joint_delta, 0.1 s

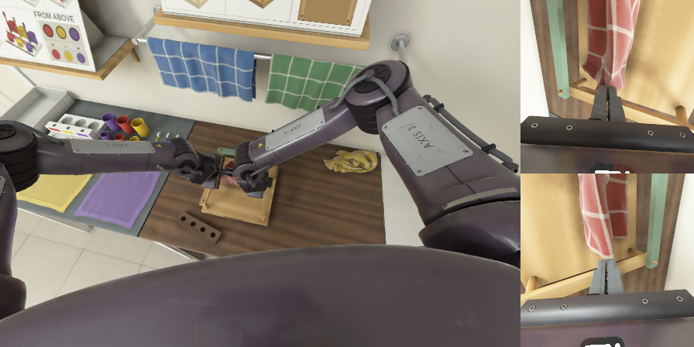R joints 83 6 -128 90 -59 -33 106, 477 -62 900, 43 -16 -89, 83 -30 46, 2. L joints 80 27 -123 92 -30 -28 36, 529 80 901, 43 -15 -89, -83 30 -46, 2. Torso joints 887. Base. Head -8 60. Camera 123 -8 1581, 49 -7 -87, -14 -99 0

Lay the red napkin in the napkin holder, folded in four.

R467503518494485461497501 L488509486510533480487501 B500500500
